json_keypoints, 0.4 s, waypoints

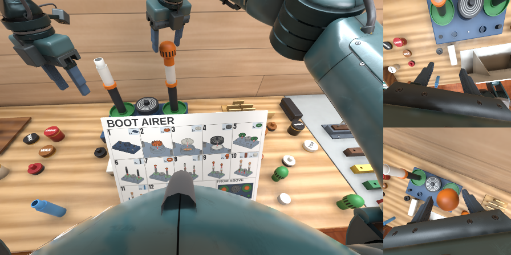R 633 45 336, 29 20 -94, 57 -82 -1, 70. L 460 282 302, 0 1 -100, -38 -93 0, 62. Base. Head -3 49. Camera 107 -5 530, 65 -4 -76, -6 -100 0
{"right": {"points": [598.2, 20.8, 448.1, 607.1, 82.5, 336.0, 658.4, 8.1, 335.5]}, "left": {"points": [459.8, 281.4, 421.7, 444.0, 244.1, 301.5, 475.1, 320.2, 301.9]}, "base": [0.0, 0.0, 0.000], "head": [-0.059, 0.860]}

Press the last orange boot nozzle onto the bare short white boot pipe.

{"right": {"points": [587.4, 0.2, 481.9, 590.7, 63.1, 370.3, 649.6, -5.4, 370.0]}, "left": {"points": [459.5, 281.6, 421.5, 443.7, 244.2, 301.3, 474.9, 320.4, 301.7]}, "base": [0.0, 0.1, 0.000], "head": [-0.060, 0.859]}
